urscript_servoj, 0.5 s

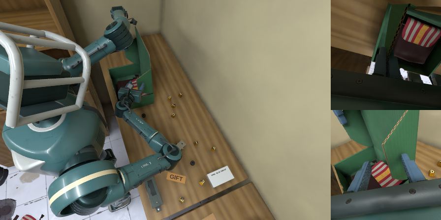R joints 65 1 -97 108 -9 -63 -103, 390 221 221, 66 70 -26, 74 -67 7, 60. L joints 117 -8 112 92 66 72 102, 436 478 255, 5 -1 -100, -5 -100 0, 2. Torso joints 486. Base. Camera 164 -365 965, 32 43 -85, 87 -49 8
servoj([1.1407, 0.0195, -1.6998, 1.8917, -0.1523, -1.1032, -1.7936]) # right
rq_move(116) # right
servoj([2.0364, -0.1337, 1.9610, 1.5991, 1.1518, 1.2617, 1.7776]) # left
rq_move(249) # left
set_torso([0.486])
set_base([0.000, 0.000, 0.0000])

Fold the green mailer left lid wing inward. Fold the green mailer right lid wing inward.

servoj([1.2198, 0.0737, -1.7220, 1.8651, -0.0662, -0.8183, -1.8413]) # right
rq_move(115) # right
servoj([2.0417, -0.1319, 1.9657, 1.6112, 1.1596, 1.2529, 1.7546]) # left
rq_move(247) # left
set_base([0.000, 0.000, 0.0003])
